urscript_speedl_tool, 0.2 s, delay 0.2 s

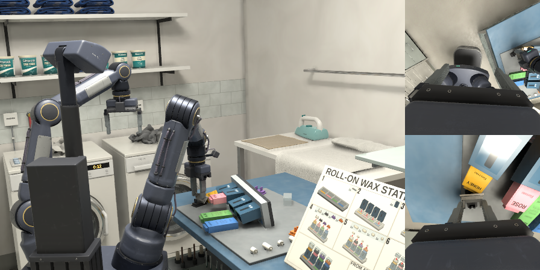R -40 567 1660, 1 100 -2, 61 -2 -79, 43. L -312 310 1689, 0 100 0, 100 0 -6, 110. Base. Camera 622, -1 20 98, 100 4 0

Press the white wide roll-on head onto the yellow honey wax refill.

speedl(in_tool([-0.002, -0.002, 0.041, 0.01, 0.01, -0.03]), a=5) # right
rq_move(179) # right
speedl(in_tool([-0.005, -0.003, -0.002, 0.00, 0.00, 0.00]), a=5) # left
rq_move(0) # left
set_base([0.000, 0.000, 0.00])
